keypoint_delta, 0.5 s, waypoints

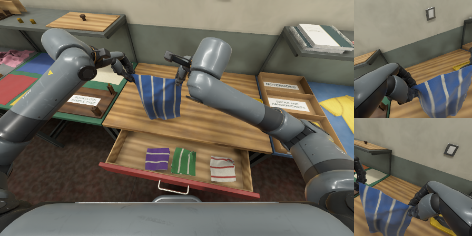R 6 334 407, -37 92 13, 16 -7 98, 0, tips 15 40 124, 24 53 126, 6 51 125, -14 43 56. L -185 344 443, 35 93 4, -10 8 -99, 0, tips 16 -42 123, 24 -55 124, 6 -51 124, -14 -42 56. Base. Head 0 55. Camera 1406, 0 82 57, 100 0 0

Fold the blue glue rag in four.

R481515511513505491514505500t504524491i499487495m500490494r500500500 L478543515521491488523491488t502484493i499510496m500508496r500500500
